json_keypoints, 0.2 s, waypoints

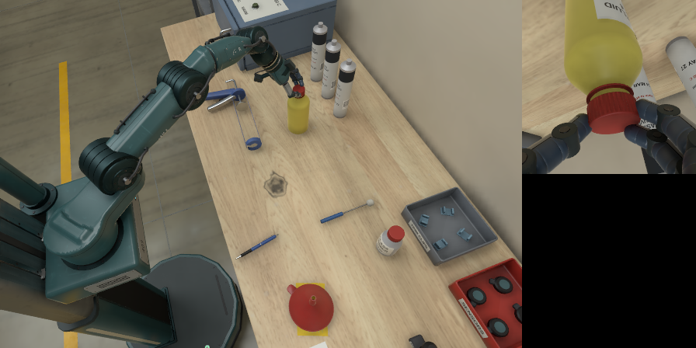R 686 289 1065, 52 -13 -84, 42 90 12, 25, tips 0 -19 120, 10 24 123, -10 17 122. Camera 390 -387 1784, 10 51 -85, 94 -33 -8
{"arm": {"points": [622.8, 304.1, 1165.8, 676.3, 268.6, 1061.9, 695.1, 308.9, 1067.5], "thumb": [0.0, -18.5, 120.4], "index": [9.7, 24.1, 122.6], "middle": [-9.7, 17.3, 121.5]}}

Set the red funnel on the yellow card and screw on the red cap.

{"arm": {"points": [623.4, 304.7, 1164.6, 678.7, 274.6, 1061.3, 691.8, 302.5, 1064.9], "thumb": [0.0, -15.0, 119.4], "index": [9.7, 20.1, 121.6], "middle": [-9.7, 15.3, 121.1]}}
